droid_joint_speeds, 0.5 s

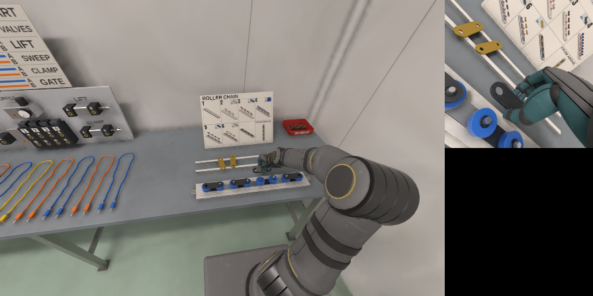R joints 64 21 48 121 -8 10 -16, 485 -105 73, 0 0 -100, 100 0 0, 24, tips 13 19 105, 18 56 105, 4 56 105. Torso joints 552. Base. Head -8 43. Camera 22 147 670, 72 -10 -68, -14 -99 0

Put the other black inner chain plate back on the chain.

[0.45, 0.00, 0.31, 0.18, 0.06, -0.06, -0.21, 0.88, 0.000, 0.000, 0.000, 0.000, 0.000, 0.000, 0.000, 0.000, 0.000, 0.000, 0.000, 0.000, 0.000, 0.00, 0.00]
